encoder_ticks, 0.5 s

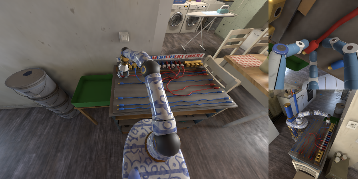R joints -4 58 25 54 -11 67 -167, 651 218 33, 0 21 -98, -99 -15 -3, 27, tips 0 -19 147, 22 16 145, -15 9 148. Torso joints 496. Base. Head -4 53. Camera 12 145 652, 60 -4 -80, -7 -100 0
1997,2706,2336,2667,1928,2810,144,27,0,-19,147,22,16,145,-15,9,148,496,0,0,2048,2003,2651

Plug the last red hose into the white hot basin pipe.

2000,2711,2339,2675,1931,2794,140,41,0,23,113,-24,-14,104,31,-17,97,495,0,0,2048,2003,2651
